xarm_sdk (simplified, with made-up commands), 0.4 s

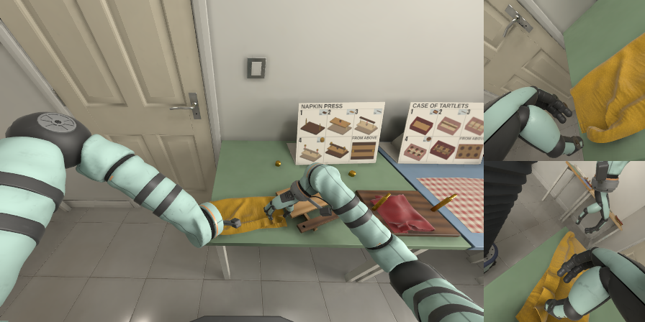R 438 -124 62, 0 0 -100, -3 100 0, 35, tips 12 15 104, 20 63 105, 5 64 105. L 413 109 62, 0 0 -100, -93 -37 0, 31, tips 13 -18 104, 20 -61 106, 5 -61 105. Base. Head 0 34. Camera 150 0 572, 74 0 -67, 0 -100 0
right.set_servo_cartesian([438.0, -123.8, 62.1, -180.0, -0.1, -178.3])
right.set_gripper_position(373)
right.move_thumb(12.5, 15.3, 104.0)
right.move_index(20.3, 63.0, 105.0)
right.move_middle(5.1, 63.5, 105.2)
left.set_servo_cartesian([413.5, 108.8, 62.1, 179.9, 0.0, -68.4])
left.set_gripper_position(324)
left.move_thumb(12.7, -17.6, 104.3)
left.move_index(19.7, -60.8, 105.6)
left.move_middle(5.2, -60.9, 105.4)
base.move(0.0, 0.0, 0.0)
head.move(0.1, 34.3)

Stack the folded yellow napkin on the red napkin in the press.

right.set_servo_cartesian([456.8, -103.0, 59.9, -180.1, -0.2, -177.8])
right.set_gripper_position(461)
right.move_thumb(12.5, 11.3, 104.0)
right.move_index(20.3, 68.0, 105.0)
right.move_middle(5.0, 67.5, 105.2)
left.set_servo_cartesian([418.0, 85.5, 60.6, 179.8, 0.1, -88.0])
left.set_gripper_position(576)
left.move_thumb(12.7, -4.9, 104.3)
left.move_index(19.7, -73.6, 105.6)
left.move_middle(5.2, -73.8, 105.4)
base.move(-0.2, -0.2, 0.0)
head.move(0.1, 34.1)
